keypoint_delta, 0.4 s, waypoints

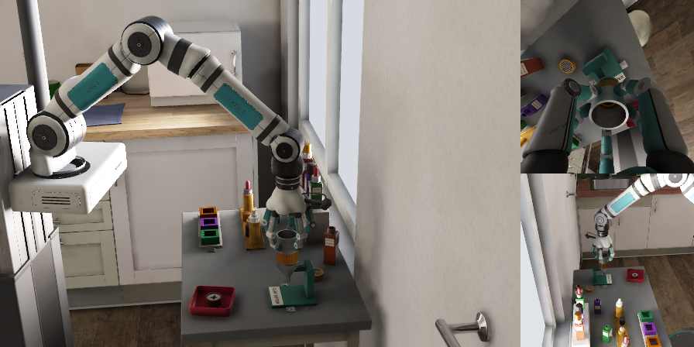R 56 804 1532, 1 100 0, -99 1 -16, 48, tips 0 -27 146, 28 -10 144, 20 28 146, -21 27 145, -28 -11 144. Camera 968, -1 38 93, 100 2 0

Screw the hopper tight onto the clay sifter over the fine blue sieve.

R498503500503500487493499511t500499500i501499500m501501500r500501500l499500500
